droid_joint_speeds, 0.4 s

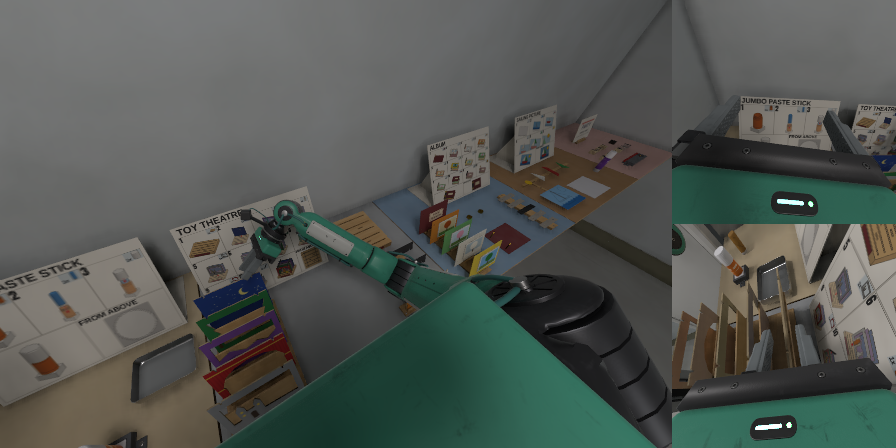R joints 34 18 -35 94 -99 83 -38, 553 8 179, -15 79 -60, 97 -1 -25, 31. L joints 13 36 49 132 -116 91 -8, 467 517 482, 95 -11 -29, -13 -99 -5, 110. Torso joints 737. Base. Head -30 46. Camera 124 -39 730, 60 -35 -72, -50 -86 0

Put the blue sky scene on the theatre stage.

[-0.04, -0.07, -0.06, -0.05, -0.07, -0.09, -0.04, 0.75, 0.00, 0.00, 0.00, 0.00, 0.00, 0.00, 0.00, 0.00, 0.000, 0.000, 0.000, 0.000, 0.00, 0.00]
